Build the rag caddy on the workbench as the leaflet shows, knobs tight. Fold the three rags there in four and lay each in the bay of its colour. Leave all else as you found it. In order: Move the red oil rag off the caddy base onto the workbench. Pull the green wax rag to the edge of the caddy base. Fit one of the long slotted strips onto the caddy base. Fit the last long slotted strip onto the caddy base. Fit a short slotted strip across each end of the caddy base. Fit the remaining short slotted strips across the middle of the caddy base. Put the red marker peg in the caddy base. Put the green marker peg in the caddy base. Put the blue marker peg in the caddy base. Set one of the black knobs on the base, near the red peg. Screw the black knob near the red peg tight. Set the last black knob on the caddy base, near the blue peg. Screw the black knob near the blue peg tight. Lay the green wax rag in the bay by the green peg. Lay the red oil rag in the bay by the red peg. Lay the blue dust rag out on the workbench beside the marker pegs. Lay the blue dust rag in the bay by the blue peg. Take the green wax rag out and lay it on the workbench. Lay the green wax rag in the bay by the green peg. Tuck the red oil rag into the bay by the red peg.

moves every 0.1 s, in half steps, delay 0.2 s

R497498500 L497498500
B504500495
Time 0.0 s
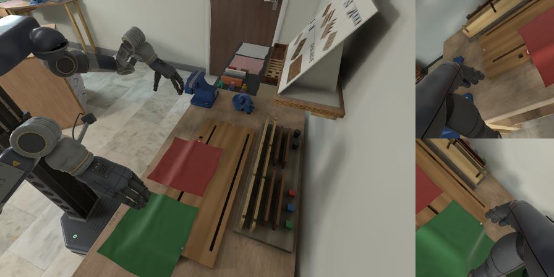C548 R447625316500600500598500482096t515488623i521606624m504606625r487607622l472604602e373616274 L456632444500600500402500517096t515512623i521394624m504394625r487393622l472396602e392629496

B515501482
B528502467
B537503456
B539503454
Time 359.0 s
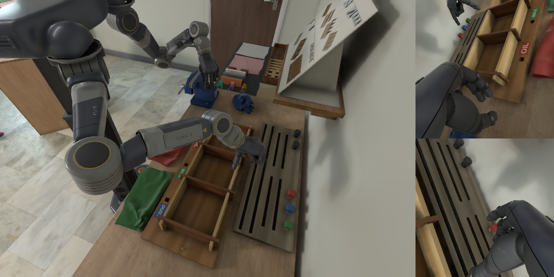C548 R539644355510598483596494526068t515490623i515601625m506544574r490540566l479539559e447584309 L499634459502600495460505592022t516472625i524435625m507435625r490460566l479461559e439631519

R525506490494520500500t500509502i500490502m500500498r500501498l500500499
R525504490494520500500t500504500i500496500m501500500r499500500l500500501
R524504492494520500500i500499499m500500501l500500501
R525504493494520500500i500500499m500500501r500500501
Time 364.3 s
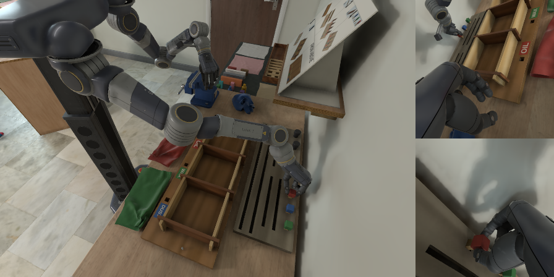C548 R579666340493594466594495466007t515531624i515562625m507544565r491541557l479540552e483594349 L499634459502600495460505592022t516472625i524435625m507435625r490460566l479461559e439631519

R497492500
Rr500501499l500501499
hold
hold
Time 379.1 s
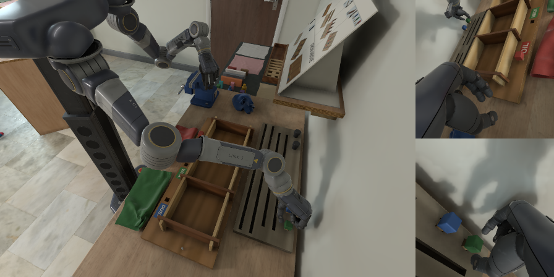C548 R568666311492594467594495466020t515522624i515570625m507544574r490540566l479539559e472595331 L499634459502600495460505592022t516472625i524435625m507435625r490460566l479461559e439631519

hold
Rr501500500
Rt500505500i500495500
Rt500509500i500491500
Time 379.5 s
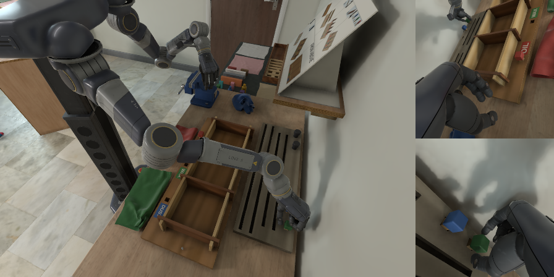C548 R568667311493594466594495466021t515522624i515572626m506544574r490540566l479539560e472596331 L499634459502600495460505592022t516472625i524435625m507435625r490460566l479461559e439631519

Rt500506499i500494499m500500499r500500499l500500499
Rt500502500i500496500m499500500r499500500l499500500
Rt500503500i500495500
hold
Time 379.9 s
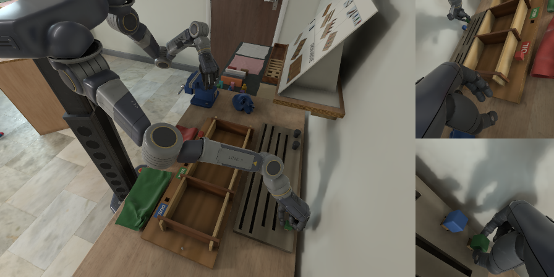C548 R568667311493594466594495466011t515529624i515565625m506544574r490540566l479539559e472596331 L499634459502600495460505592022t516472625i524435625m507435625r490460566l479461559e439631519

Rt500501500i500497499l501500500
Rt501509498i502490497m501500498r500500498l501500499
Rt502516495i503484494m501500497r501500497l501500497
Rt502520493i503481493m500500497
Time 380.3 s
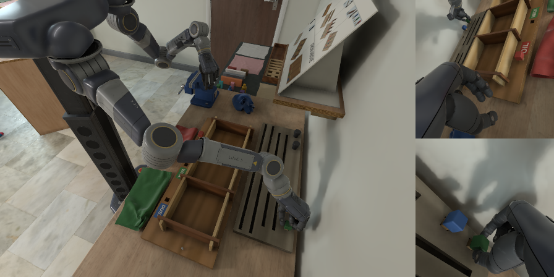C548 R568667311493594466594495466009t515529625i516562625m506544574r490540566l479539559e472595331 L499634459502600495460505592022t516472625i524435625m507435625r490460566l479461559e439631519

Rm500500497r500500497l501501497
Rt502520493i503481493m500500497r500500497
Rm500500497r500500497l501501498
Rm500500497r500500497l500500498
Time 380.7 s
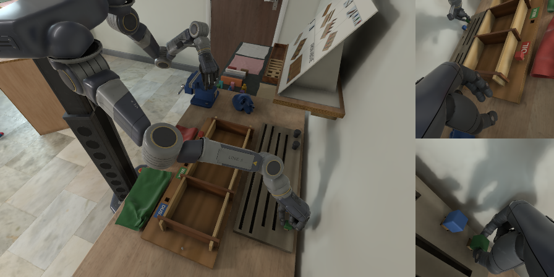C548 R568667311493594466594495466008t515530624i516561625m506544570r490540562l479540556e472595331 L499634459502600495460505592022t516472625i524435625m507435625r490460566l479461559e439631519

hold
Rt502519494m500500497r500501497l500500498
hold
Rm500500497l500501498
R496490502m500501498r499501499
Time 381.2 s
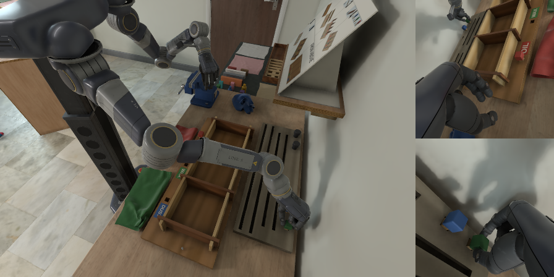C548 R568667311493594466594495466008t515530624i517561625m506544566r491541558l479540553e472595331 L499634459502600495460505592022t516472625i524435625m507435625r490460566l479461559e439631519

R497482500
R497478500
R496482502m500500499r500502499l500501499
R496488502
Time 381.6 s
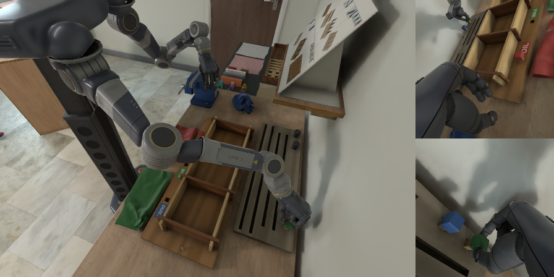C548 R568665311493594466594495466008t515530624i517561625m506545563r490542557l478541551e471594330 L499634459502600495460505592022t516472625i524435625m507435625r490460566l479461559e439631519

hold
R499498501
hold
R496496502
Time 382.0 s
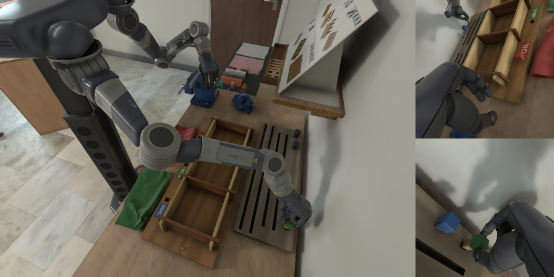C548 R568663311493594466594495466008t515530624i517561625m506545562r490543556l478542550e471594330 L499634459502600495460505592022t516472625i524435625m507435625r490460566l479461559e439631519

R492482503
R483466507
R468460517500494500500t503520494e474478463
R451462528500488500500
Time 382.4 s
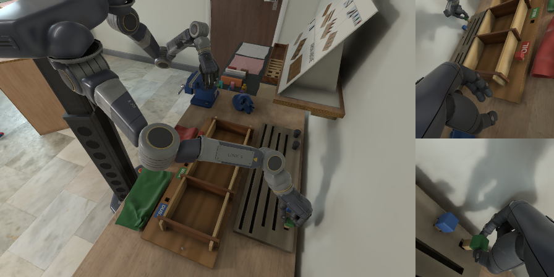C548 R567660312493594466594495466008t515530624i517561625m506545562r490543556l478542550e469592327 L499634459502600495460505592022t516472625i524435625m507435625r490460566l479461559e439631519

R443466535500484500500
R441470536500484500500
R441472539500484503500
R443472540500482503500e456484469
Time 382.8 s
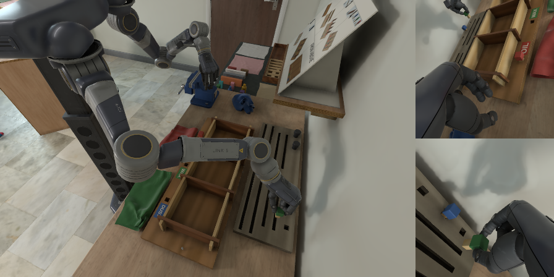C548 R556653319497594465597494476008t516530624i517561625m506545562r490543556l478542550e458589316 L499634459502600495460505592022t516472625i524435625m507435625r490460566l479461559e439631519

R444472539500482500500e460482473
R443474537500482500500e460484475
R440474538501482501500
R441476539501480501500
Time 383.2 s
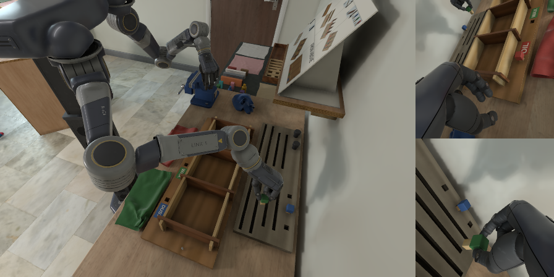C548 R544647327502594465599494489008t516530624i517561625m506545562r490543556l478542550e448586310 L499634459502600495460505592022t516472625i524435625m507435625r490460566l479461559e439631519

R443484540501474501500
R446492540501470501500
R450496538500470500500e459484485
R451498537500470500500e462482488
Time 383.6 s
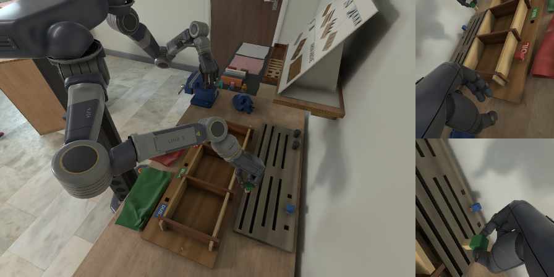C548 R532644335508594466600495508008t516530624i517561625m506545562r490543556l478542550e437584305 L499634459502600495460505592022t516472625i524435625m507435625r490460566l479461559e439631519

R452498535500468500500
R451500537501468501500
R451498537501468501500t504520493
R452498535500470500500
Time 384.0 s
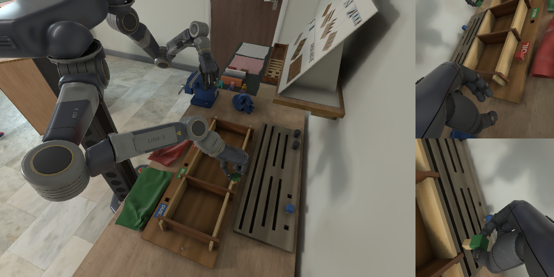C548 R522644343516594469595495532008t516530624i517561625m506545562r490543556l478542550e428581303 L499634459502600495460505592022t516472625i524435625m507435625r490460566l479461559e439630519

R452498535500470500500
R451498537501468501500
R451498537500468500500
R452498535500470500500e484456499
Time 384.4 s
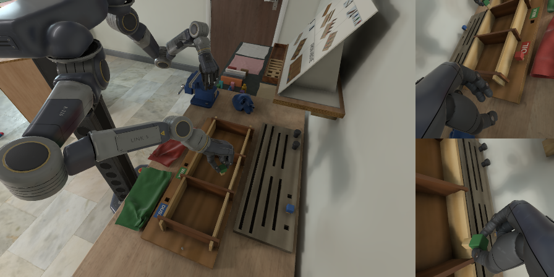C548 R512643351522594474584495553008t518531624i517562625m506545562r490543556l478542550e421575301 L499634459502600495460505592022t516472625i524435625m507435625r490460566l479461559e439630519

R452500535501470501500
R452500535501468501500
R451498537500468500500
R450500536500468500500
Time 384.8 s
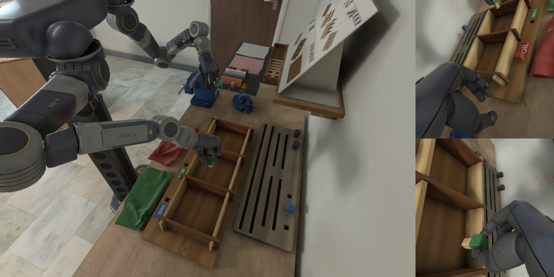C548 R502643359528594480569495572008t518531624i517562625m506545562r490543556l478542550e417565302 L499634459502600495460505592022t516472625i524435625m507435625r490460566l479461559e439630519

R444504536500470500500t501519494
R440508535500472500500
R437512535501472501500
R437516532501474501500
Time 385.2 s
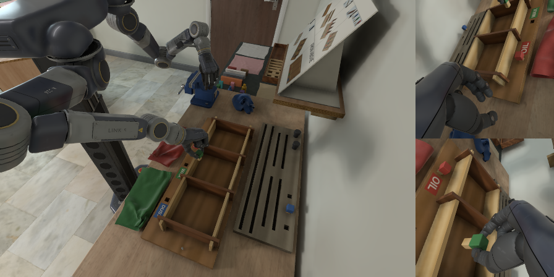C548 R490644367532594486551495586008t518530624i517562625m506545562r490543556l478542550e417555303 L499634459502600495460505592022t516472625i524435625m507435625r490460566l479461559e439630519

R446528527499478501500
R459542522500482500500
R478556513501490501500e498570487
R493564502
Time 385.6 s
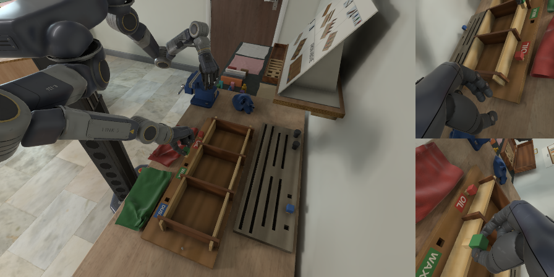C548 R479650373534594492536495593008t517530624i517562625m506545562r490543556l478542550e418556303 L499634459502600495460505592022t516472625i524435625m507435625r490460566l479461559e439630519

R497554500
R499536501
R497516503
R499504501
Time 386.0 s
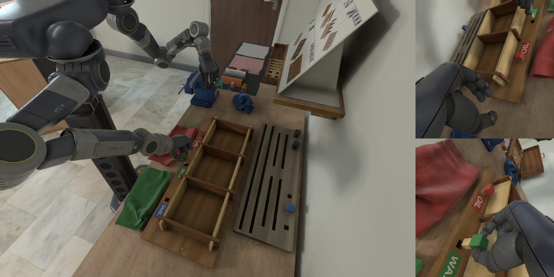C548 R479662373534594493535495594008t517530624i517562625m506545562r490543556l478542550e416570301 L499634459502600495460505592022t516472625i524435625m507435625r490460566l479461559e439630519

hold
hold
R497498500497498497500t501520493
R499500501496498496500
R499500501498500496500
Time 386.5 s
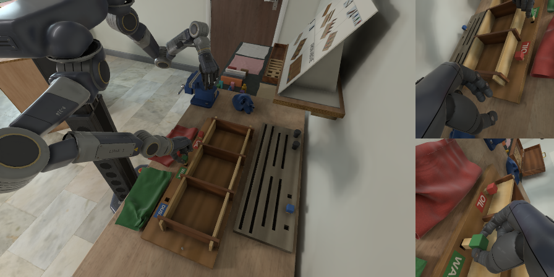C548 R479663373534594493534495594008t517530624i517562625m506545562r490543556l478542550e415572301 L499634459502600495460505592022t516472625i524435625m507435625r490460566l479461559e439630519

R499502501498500496500
R499502501496500496500
R499500501496500496500
hold
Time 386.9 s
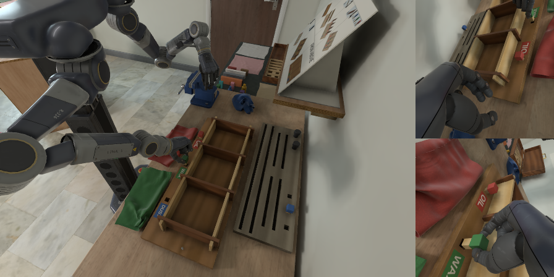C548 R479663373537593491534496594008t517531624i517562625m506545562r490543556l478542550e411576302 L499634459502600495460505592022t516472625i524435625m507435625r490460566l479461559e439630519

hold
R499500501
R499502501
hold
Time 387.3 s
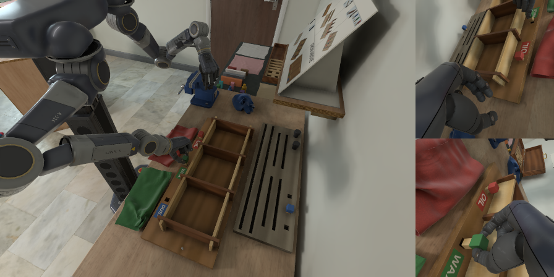C548 R479663373538592489534497594008t517531624i517562625m506545562r490543556l478542550e410577302 L499634459502600495460505592022t516472625i524435625m507435625r490460566l479461559e439630519

R496504502
R496506502
R497506500
R500504500
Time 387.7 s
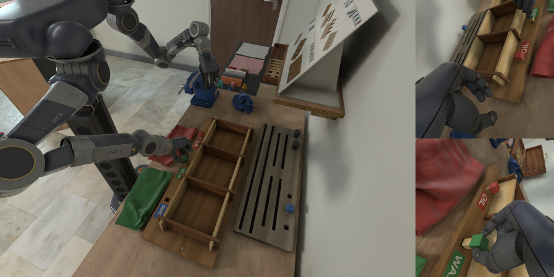C548 R479664374538592489534497594008t517531624i517562625m506545562r490543556l478542550e410579302 L499634459502600495460505592022t516472625i524435625m507435625r490460566l479461559e439630519

R499504501
R499506501
R497506500
R497504500
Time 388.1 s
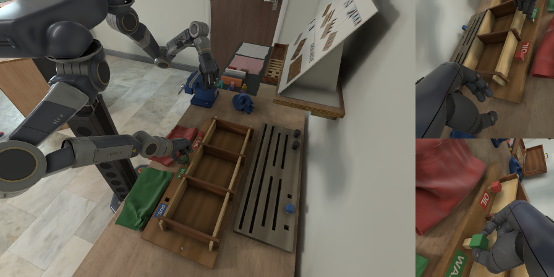C548 R479666373538592489534497594008t517531624i517562625m506545562r490543556l478542550e410580302 L499634459502600495460505592022t516472625i524435625m507435625r490460566l479461559e439630519

R499504501
R499506501
R497506500
R497504500
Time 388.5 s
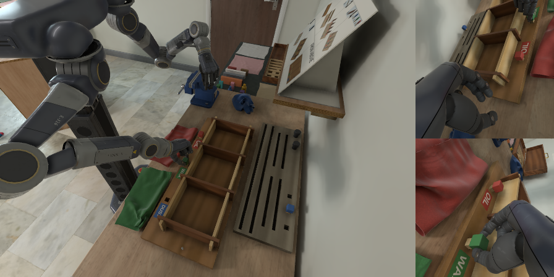C548 R479667374538592489534497594008t517531624i517562625m506545562r490543556l478542550e410581302 L499634459502600495460505592022t516472625i524435625m507435625r490460566l479461559e439630519

R497504500
hold
R499500501
hold
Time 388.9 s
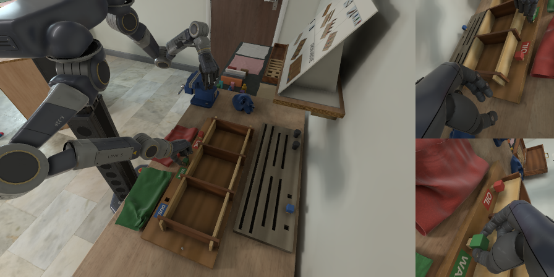C548 R479667373538592489534497594008t516531624i517562625m506545562r490543556l478542550e410582302 L499634459502600495460505592022t516472625i524435625m507435625r490460566l479461559e439630519

hold
R497500500
hold
hold
hold
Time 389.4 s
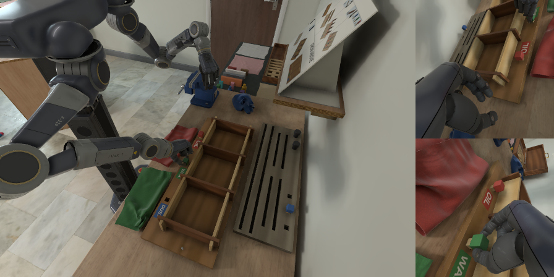C548 R479667373538592489534497594008t516531624i517562625m506545562r490543556l478542550e410581302 L499634459502600495460505592022t516472625i524435625m507435625r490460566l479461559e439630519

R499502501
R499504501
R497502500
R497498500
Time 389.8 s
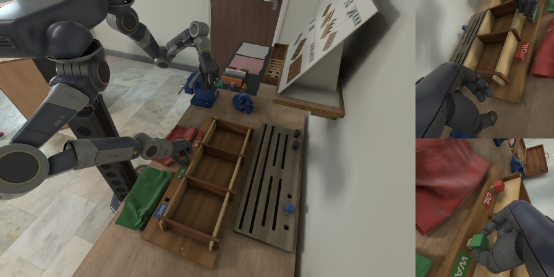C548 R479667374538592489534497594008t516531624i517562625m506545562r490543556l478542550e410582302 L499634459502600495460505592022t516472625i524435625m507435625r490460566l479461559e439630519

R497496500
R499496501
R499496501
hold
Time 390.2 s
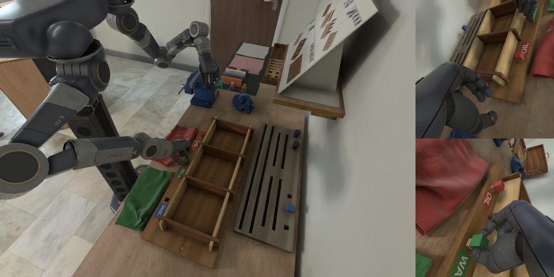C548 R479667374538592489534497594008t516531624i517562625m506545562r490543556l478542550e410581302 L499634459502600495460505592022t516472625i524435625m507435625r490460566l479461559e439630519

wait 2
Rt501510497i501490497
Rt501500500i500499500
Rt500499500i500501500
Rt500498500i500503500
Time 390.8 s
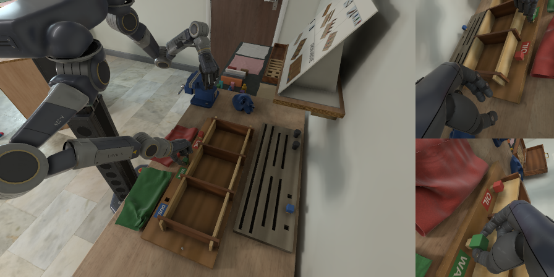C548 R479667374538592489534497594009t517530624i517562626m506545562r490543556l478542550e410581302 L499634459502600495460505592022t516472625i524435625m507435625r490460566l479461559e439630519

Rt500497500i500503500
Rt499492500i500508500m500499503r500499502l500499501
Ri499508500m500499507r500500504l501498505
Rt499495500m500499508r500499505l500499504
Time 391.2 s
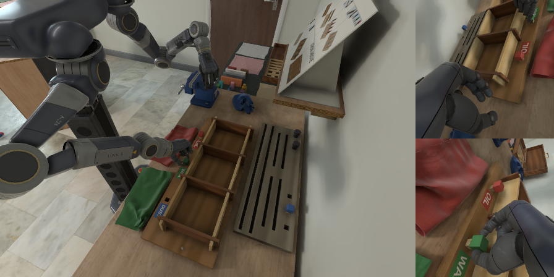C548 R479667374538592489534497594016t516525624i517567626m506544563r490543556l478542551e410581302 L499634459502600495460505592022t516472625i524435625m507435625r490460566l479461559e439630519

Rm500500506r500497505l501498504
Ri499501500m500500504r500497504l500499504
Rm500500503r500498503l501499504
Rr500500502
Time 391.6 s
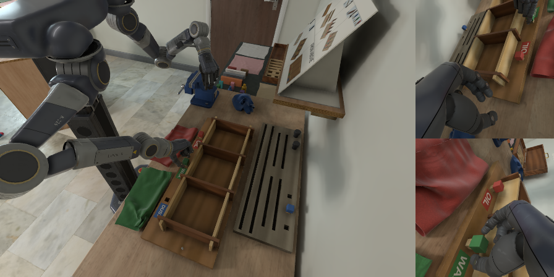C548 R479667374538592489534497594023t516520624i516573626m506543572r490540563l479539556e410581302 L499634459502600495460505592022t516472625i524435625m507435625r490460566l479461559e439630519

Rr500500502
Rm500500501l500500501
Rr500501501
R497490500501500501500
R494472500504500504500
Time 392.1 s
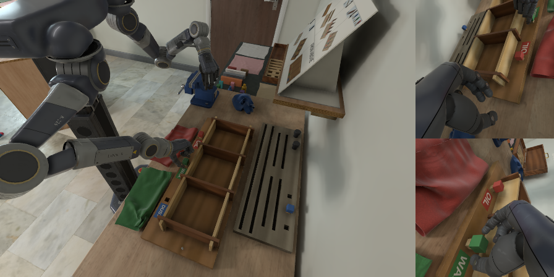C548 R479667374538592489534497594023t516520624i515573626m506543574r490540566l479539560e410581302 L499634459502600495460505592022t516472625i524435625m507435625r490460566l479461559e439630519

R497452500506504505500
R505434497506508505500
R517432493503514503500
R530444487501522501500
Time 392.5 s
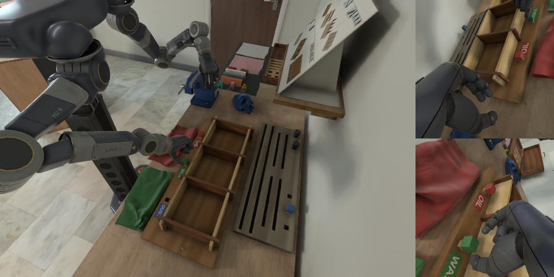C548 R479657373534594492537495593023t516520624i515574626m506543574r490540566l479539560e414567301 L499634459502600495460505592022t516472625i524435625m507435625r490460566l479461559e439630519

R540462482500528500500
R545480476500530500500
R548492473500532500500
R548496473499532499500
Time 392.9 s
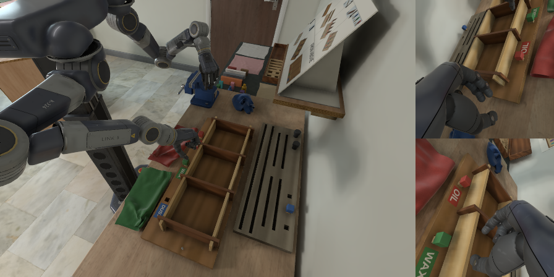C548 R487649369531594486554495584023t516520624i515574626m506543574r490540566l479539560e410571302 L499634459502600495460505592022t516472625i524435625m507435625r490460566l479461559e439630519

R550494474499532499500
R550494474499532499500
R550494474499530499500
R548494476499530499500
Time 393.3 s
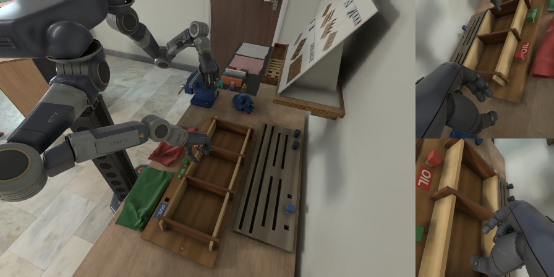C548 R499648363526594479573495568023t516520624i515574626m506543574r490540566l479539560e411585303 L499634459502600495460505592022t516472625i524435625m507435625r490460566l479461559e439630519

R547496475500532500500
R548496473500532500500
R551496473499530499500
R556500473499530499500
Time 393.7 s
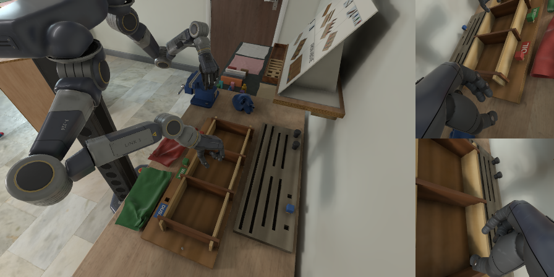C548 R509647356520594473587495549023t516520624i515574626m506543574r490540566l479539560e418594305 L499634459502600495460505592022t516472625i524435625m507435625r490460566l479461559e439630519

R561504471499530499500
R563504468499532499500e559516515
R563506468499532499500
R565506466499530499500
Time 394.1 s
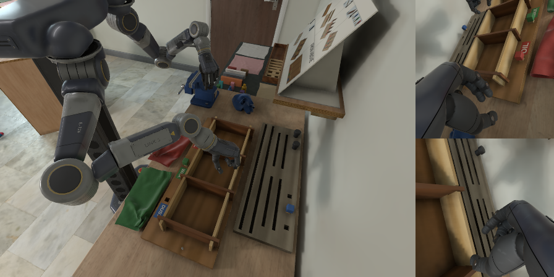C548 R523648350514594469596495527023t516520624i515574626m506543574r490540566l479539560e430600308 L499634459502600495460505592022t516472625i524435625m507435625r490460566l479461559e439630519

R565506466500530500500
R565504466500532500500
R565504466500532497500e562498526
R565506466500530497500e564492527
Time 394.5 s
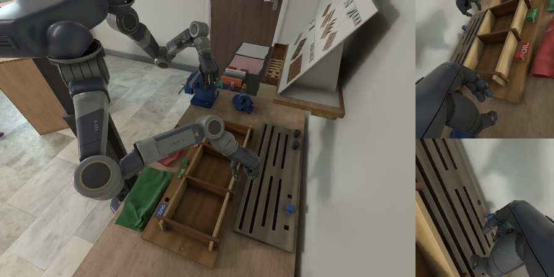C548 R537650342505594467600496504023t516520624i515574626m506543574r490540566l479539560e443602313 L499634459502600495460505592022t516472625i524435625m507435625r490460566l479461559e439630519

R565506466499530499500
R565506466499530499500
R566510468499526499500
R566518471499518499500
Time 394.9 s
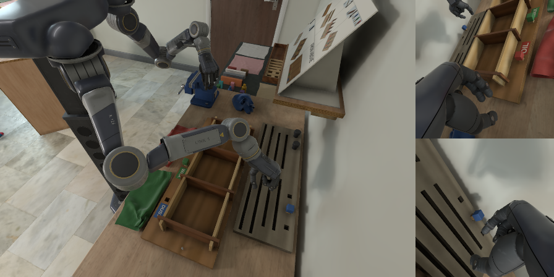C548 R552652334498594466598496480023t516520624i515574626m506543574r490540566l479539560e457601320 L499634459502600495460505592022t516472625i524435625m507435625r490460566l479461559e439631519

R566522473499512499500
R565526475499510499500
R557524478499508499500
R543516485498506496500
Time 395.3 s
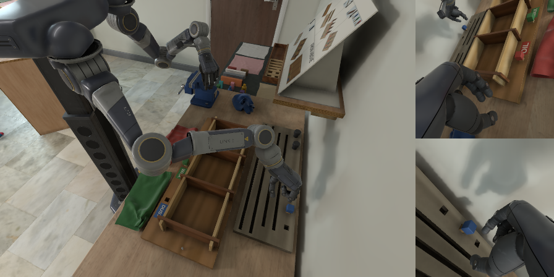C548 R567657328493594467595496468023t516520624i515574626m506543574r490540566l479539560e469599331 L499634459502600495460505592022t516472625i524435625m507435625r490460566l479461559e439631519

R524506492
R508500497
hold
hold
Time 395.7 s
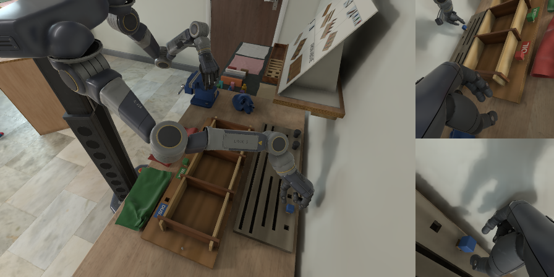C548 R573660326493594467594495466023t516520624i515574626m506543574r490540566l479539560e475599337 L499634459502600495460505592022t516472625i524435625m507435625r490460566l479461559e439631519

R497498500500500500500
hold
hold
R497512500t500501500i500499500
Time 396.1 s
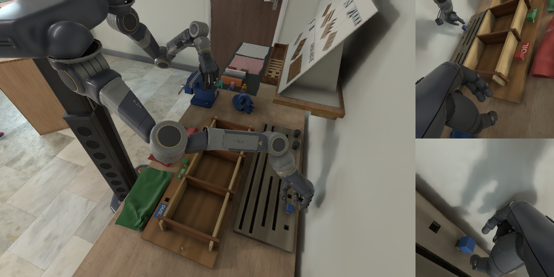C548 R573660325493594467594495466023t516520624i515574626m506543574r490540566l479539560e475599337 L499634459502600495460505592022t516472625i524435625m507435625r490460566l479461559e439631519

R497528500i500497499e509502514
R496534502i500498500
R497528500
R497518500
